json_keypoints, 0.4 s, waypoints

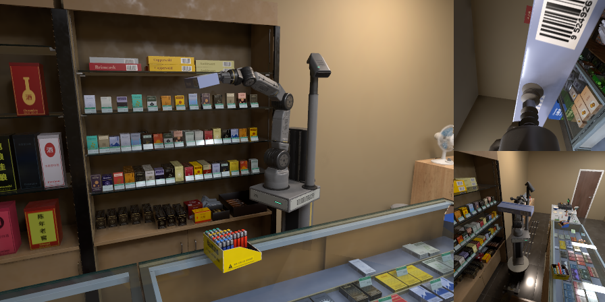R 543 -14 1625, 95 -30 -2, -14 -41 -90, 0. Base. Camera 1416 1057 1555, -66 -73 -19, -74 67 -1
{"arm": {"points": [428.9, 22.1, 1627.3, 544.9, -9.6, 1634.5, 542.1, -17.7, 1616.5]}, "base": [0.0, 0.0, 0.000]}

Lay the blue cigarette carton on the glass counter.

{"arm": {"points": [467.9, 73.0, 1532.8, 586.0, 95.4, 1539.4, 586.9, 86.9, 1521.3]}}
